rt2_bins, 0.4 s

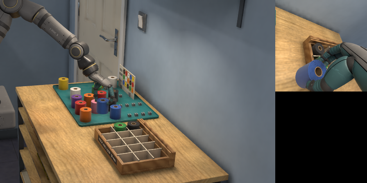R 502 -169 131, 0 1 -100, 70 -72 -1, 41, tips 13 11 105, 18 65 105, 3 65 105. Base. Camera -74 -1741 803, 39 85 -35, 92 -39 7

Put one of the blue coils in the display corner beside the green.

0 119 73 120 129 128 122 171 128 128 128 128 128 128 128 128 128 128 128 128
